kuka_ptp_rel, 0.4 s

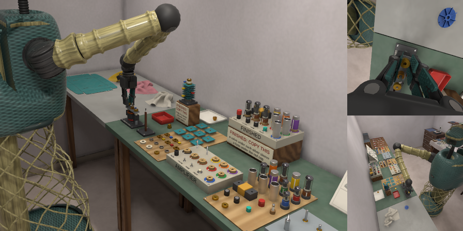R joints 114 26 51 127 92 55 3, 533 -28 115, -1 0 -100, 100 -1 -1, 21. Torso joints 698. Base. Camera -321 -1737 819, 52 77 -38, 83 -55 2

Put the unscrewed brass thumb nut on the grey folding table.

PTP_REL {A1 1.13, A2 0.33, A3 0.75, A4 0.42, A5 1.50, A6 0.67, A7 -0.51}
GRIP(10.1)
